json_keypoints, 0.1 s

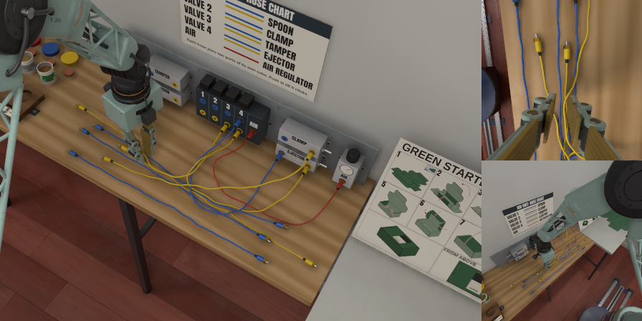R 714 52 927, 1 -2 -100, 96 -29 1, 22. Base. Camera 33 -484 2098, 54 20 -82, 42 -91 5
{"arm": {"points": [713.1, 54.2, 1047.2, 693.6, 57.8, 926.9, 733.9, 45.7, 927.4]}, "base": [0.0, 0.0, 0.000]}

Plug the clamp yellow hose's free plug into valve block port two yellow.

{"arm": {"points": [696.9, 108.0, 1036.2, 676.7, 110.3, 916.1, 718.5, 105.7, 916.3]}, "base": [0.0, 0.2, 0.000]}
